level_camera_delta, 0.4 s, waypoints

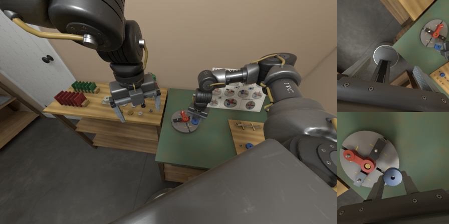R 171 574 423, 0 100 0, 88 0 -48, 44. L -93 286 246, 0 100 0, 92 0 40, 110. Base. Camera 674, 0 76 65, 100 0 0

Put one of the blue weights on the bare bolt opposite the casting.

R463517505500491500490 L500500500 B500500500
